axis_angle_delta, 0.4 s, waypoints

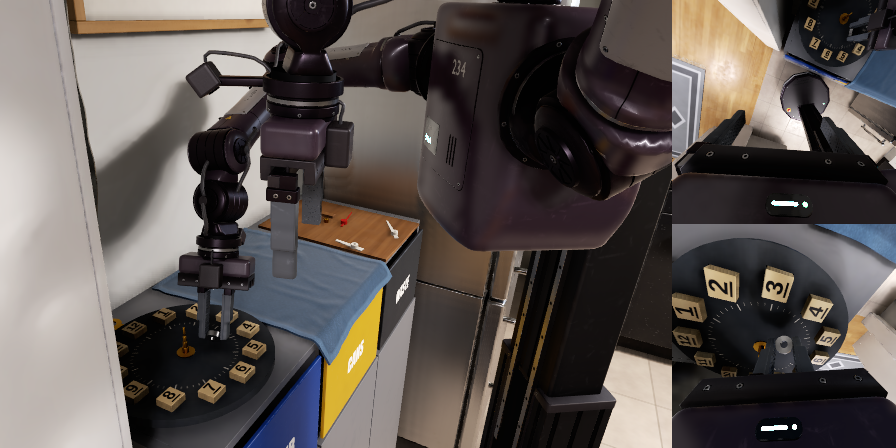R 442 -81 62, 7 32 -94, -98 21 0, 23. L 329 159 342, 0 0 -100, -28 -96 0, 110. Base. Camera 365 605 553, -14 -90 -40, -99 14 5

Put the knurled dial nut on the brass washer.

right position: -0.6 0.4 0.2; rotation: -0.98 0.21 0.00 18.4; gripper: 1.5
left position: 0.0 0.1 0.0
base: 0.0 0.0 0.0
